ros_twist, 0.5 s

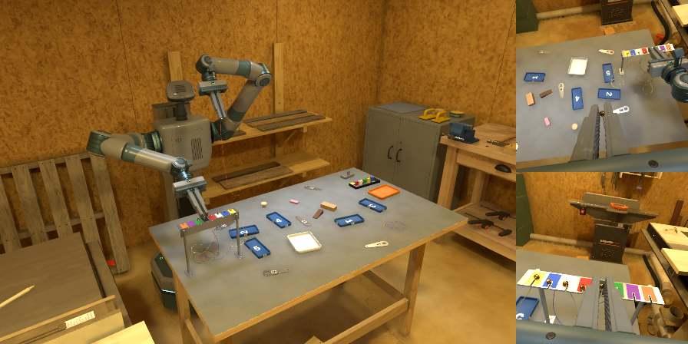R 829 -211 220, 91 0 -41, 0 -100 0, 9. L 515 35 491, 57 0 -82, 0 -100 0, 9. Base. Camera 1998 -636 909, -80 46 -39, 51 86 -3

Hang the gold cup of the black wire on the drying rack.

right_twist: {linear: {x: 0.006, y: 0.000, z: -0.005}, angular: {x: 0.00, y: 0.00, z: 0.00}}
right_gripper: {position: 0.006}
left_twist: {linear: {x: 0.000, y: 0.000, z: 0.000}, angular: {x: 0.00, y: 0.00, z: 0.00}}
left_gripper: {position: 0.006}
cmd_vel: {linear: {x: 0.000, y: 0.000}, angular: {z: 0.000}}
